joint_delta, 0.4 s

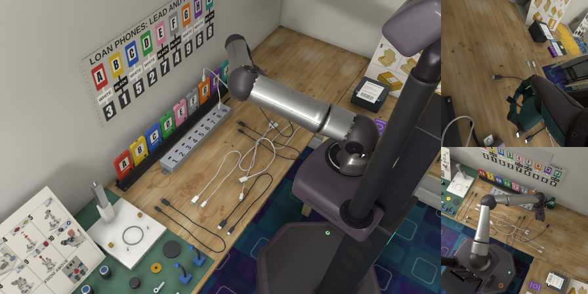R joints -22 76 -67 72 -137 -74 -83, 581 -165 93, 14 14 -98, -67 -72 -20, 1, tips 18 34 107, 19 57 108, 7 45 62, -10 43 56, -22 41 51. Torso joints 685. Base. Camera -175 811 1168, 45 -47 -76, -72 -69 0

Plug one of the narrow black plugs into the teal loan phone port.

R643488533321590278760499t501519489i504482488m500500500r500500500l500500500
